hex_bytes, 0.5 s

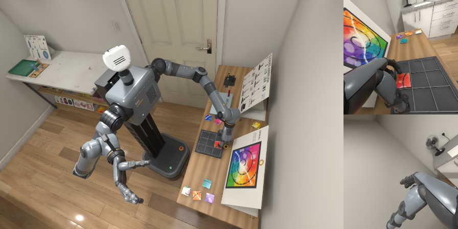R -206 556 140, 97 3 -24, -24 7 -97, 96, tips 17 -13 122, 29 106 123, 6 107 125, -18 107 121. L 126 1076 509, -34 93 14, 2 -14 99, 37, tips 17 -10 114, 27 -83 115, 6 -44 75, -13 -40 67. Base. Camera 1120, -15 81 57, 98 19 0

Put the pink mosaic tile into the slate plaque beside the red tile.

8008008008008008000008008008008008008008008008008008008007ACA6A7DD83968541A9D5800800800800800800800800800800800800800800800
